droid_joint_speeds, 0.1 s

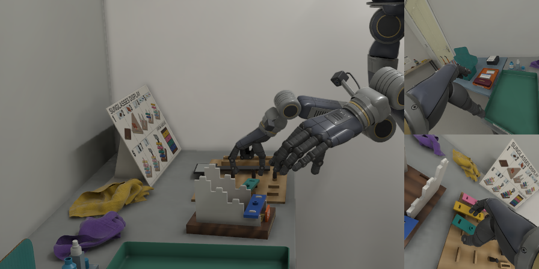R joints 25 8 -31 96 -17 -71 35, 497 -232 896, 2 -1 -100, 89 -45 2, 61, tips 15 9 124, 24 84 125, 6 84 126, -10 40 66, -22 39 59. L joints 14 17 17 117 14 -75 7, 512 352 1100, 46 -15 -87, -80 -49 -34, 96, tips 15 12 123, 21 -106 124, 4 -106 125, -13 -107 122, -28 -104 102. Torso joints 692. Base. Camera 791 1337 1438, -10 -96 -26, -99 11 -4

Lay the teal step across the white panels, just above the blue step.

[0.26, -0.17, 0.22, -0.23, 0.04, 0.51, -0.27, 0.37, 0.000, 0.000, 0.000, 0.000, 0.000, 0.000, 0.000, 0.000, 0.000, 0.000, 0.000, 0.000, 0.000, 0.000, 0.000, 0.00, 0.00, 0.00, 0.00, 0.00, 0.00, 0.00, 0.00, 0.000, 0.000, 0.000, 0.000, 0.000, 0.000, 0.000, 0.000, 0.000, 0.000, 0.000, 0.000, 0.000, 0.000, 0.000, 0.000, 0.000, 0.000, 0.00]
